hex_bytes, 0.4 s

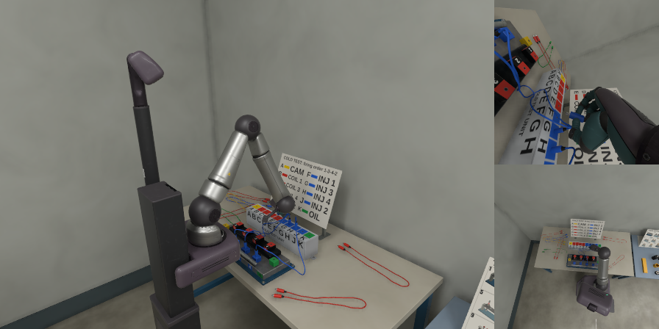R 133 704 1317, 32 81 49, -48 -31 82, 1, tips 18 36 106, 18 60 107, 7 45 63, -10 43 56, -22 42 51. Base. Camera 903, -1 32 95, 100 4 0

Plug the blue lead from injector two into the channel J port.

7ED7537C37566F6660FFF800800800800800800800800800800800800800800800800800800
